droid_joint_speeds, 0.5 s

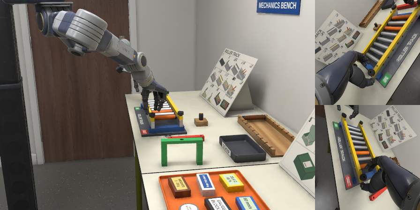R joints 74 85 -121 110 63 -27 15, 423 -233 105, 0 0 -100, 82 57 0, 46, tips 16 16 124, 24 77 125, 6 77 126, -10 40 66, -22 39 59. L joints 53 58 -96 100 47 -54 17, 488 107 103, 0 0 -100, -81 58 0, 48, tips 14 -15 125, 24 -78 125, 6 -78 125, -10 -40 66, -21 -39 60. Torso joints 657. Base. Camera 16 -1517 511, 30 91 -28, 95 -32 -2

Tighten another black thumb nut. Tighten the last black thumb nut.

[-0.08, 0.15, -0.10, -0.06, 0.47, 0.19, -0.48, 0.61, 0.000, 0.010, 0.000, 0.000, -0.010, 0.000, 0.000, -0.010, 0.000, 0.000, 0.000, 0.000, 0.000, 0.000, 0.000, 0.00, 0.00, 0.00, 0.01, -0.02, -0.02, 0.04, 0.61, 0.002, -0.011, 0.000, 0.000, 0.011, 0.000, 0.000, 0.010, 0.000, 0.000, 0.000, 0.000, 0.000, 0.000, 0.000, -0.002, 0.000, 0.000, 0.000]
